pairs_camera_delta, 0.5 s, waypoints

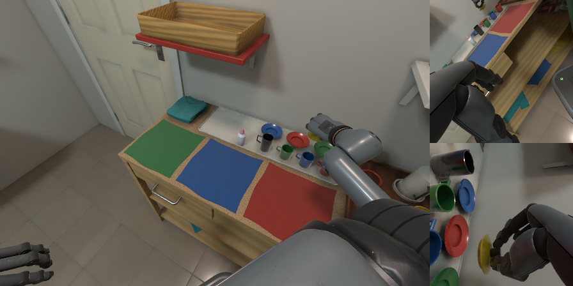R 374 -40 668, 48 7 87, -60 -70 38, 3, tips 17 34 123, 25 60 124, 6 45 64, -14 42 56. L -370 267 327, 0 66 75, -79 46 -41, 96, tips 17 13 122, 29 -106 123, 6 -107 125, -18 -107 121. Base. Head -28 48. Camera 605, 0 -67 -74

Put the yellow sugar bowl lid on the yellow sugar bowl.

R: position x=+79 y=+42 z=-41 rotation rx=+0.1 ry=-2.5 rz=-2.7 grip=-3 thumb thumb_x=+3 thumb_y=+12 thumb_z=-4 index index_x=-1 index_y=-11 index_z=-4 middle middle_x=+0 middle_y=-1 middle_z=+1 ring ring_x=+0 ring_y=+0 ring_z=+0 | L: position x=+0 y=+0 z=+0 thumb thumb_x=+0 thumb_y=+0 thumb_z=+0 | base forward=+0 left=+0 turn_left=+0.0 | head pan=+0.1 tilt=+0.0
